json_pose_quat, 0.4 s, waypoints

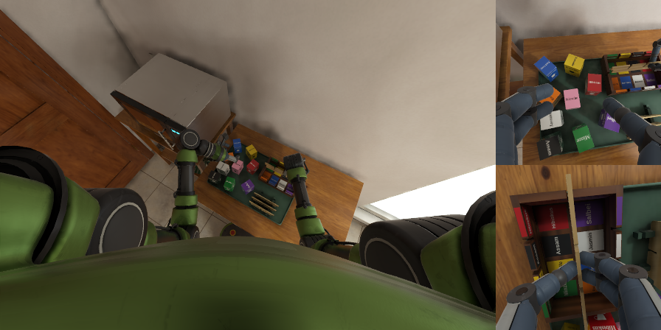R 457 -186 117, -10 3 -99, -89 44 10, 0, tips 0 -8 144, 12 8 146, -12 8 146. L 470 116 295, 47 -36 -81, -60 -80 0, 58, tips 0 38 146, 12 -37 146, -12 -37 146. Base. Head 5 66. Camera 92 5 1017, 40 4 -91, 9 -100 0
{"right": {"position": [0.457, -0.186, 0.117], "rotation": [0.034, 0.528, -0.847, -0.038], "gripper": 0.000, "thumb": [0.000, -0.008, 0.144], "index": [0.012, 0.008, 0.146], "middle": [-0.012, 0.008, 0.146]}, "left": {"position": [0.470, 0.116, 0.295], "rotation": [0.100, 0.901, -0.302, 0.294], "gripper": 0.058, "thumb": [0.000, 0.038, 0.146], "index": [0.012, -0.037, 0.146], "middle": [-0.012, -0.037, 0.146]}, "base": [0.000, 0.000, 0.000], "head": [0.087, 1.152]}

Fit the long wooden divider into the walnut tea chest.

{"right": {"position": [0.457, -0.185, 0.106], "rotation": [0.036, 0.526, -0.849, -0.036], "thumb": [0.000, 0.005, 0.138], "index": [0.012, -0.003, 0.141], "middle": [-0.012, -0.002, 0.141]}, "left": {"index": [0.012, -0.037, 0.147], "middle": [-0.012, -0.037, 0.147]}}
